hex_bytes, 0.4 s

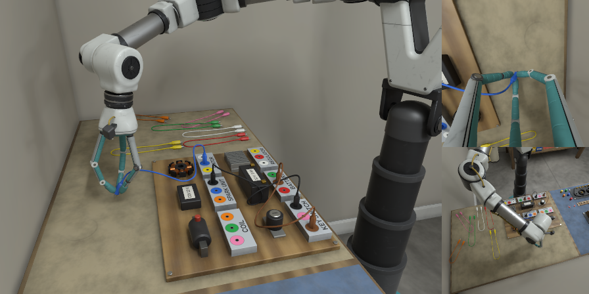R -246 438 669, -12 99 -8, -88 -7 47, 8, tips 0 -11 199, 9 5 199, -9 5 200. Base. Camera 474, 0 44 90, 100 0 0

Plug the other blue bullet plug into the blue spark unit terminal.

7E07EC77A800800800FFA8008307E87DF7E47F68327DE7E4800800800
